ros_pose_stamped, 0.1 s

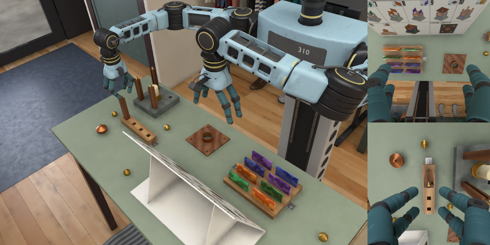R 470 -504 181, 0 0 -100, -100 1 0, 31, tips 19 -23 131, 19 24 131, -19 23 131, -19 -24 131. L 408 -52 314, 0 0 -100, 0 -100 0, 112, tips 19 66 131, 19 -66 131, -19 -66 131, -19 66 131. Base. Camera 903 434 895, -45 -59 -67, -74 67 -10
right_pose: {position: {x: 0.4703, y: -0.5035, z: 0.1806}, orientation: {x: -0.705, y: 0.709, z: 0.001, w: 0.001}}
right_gripper: {position: 0.0308}
right_thumb: {thumb_x: 0.0189, thumb_y: -0.0233, thumb_z: 0.1306}
right_index: {index_x: 0.0186, index_y: 0.0236, index_z: 0.1310}
right_middle: {middle_x: -0.0186, middle_y: 0.0233, middle_z: 0.1310}
right_ring: {ring_x: -0.0186, ring_y: -0.0237, ring_z: 0.1311}
left_pose: {position: {x: 0.4080, y: -0.0522, z: 0.3144}, orientation: {x: -1.000, y: 0.000, z: 0.001, w: 0.001}}
left_gripper: {position: 0.1117}
left_thumb: {thumb_x: 0.0186, thumb_y: 0.0661, thumb_z: 0.1310}
left_index: {index_x: 0.0186, index_y: -0.0662, index_z: 0.1310}
left_middle: {middle_x: -0.0186, middle_y: -0.0662, middle_z: 0.1310}
left_ring: {ring_x: -0.0186, ring_y: 0.0662, ring_z: 0.1310}
base: {forward: 0.0000, left: 0.0000, turn_left: 0.000}

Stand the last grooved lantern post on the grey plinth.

right_pose: {position: {x: 0.4704, y: -0.5038, z: 0.1766}, orientation: {x: -0.705, y: 0.709, z: 0.000, w: 0.001}}
right_gripper: {position: 0.0306}
right_thumb: {thumb_x: 0.0189, thumb_y: -0.0232, thumb_z: 0.1306}
right_index: {index_x: 0.0186, index_y: 0.0238, index_z: 0.1307}
right_middle: {middle_x: -0.0186, middle_y: 0.0233, middle_z: 0.1312}
right_ring: {ring_x: -0.0186, ring_y: -0.0230, ring_z: 0.1313}
left_pose: {position: {x: 0.4082, y: -0.0521, z: 0.3143}, orientation: {x: -1.000, y: 0.000, z: 0.001, w: 0.000}}
base: {forward: -0.0001, left: 0.0000, turn_left: 0.000}
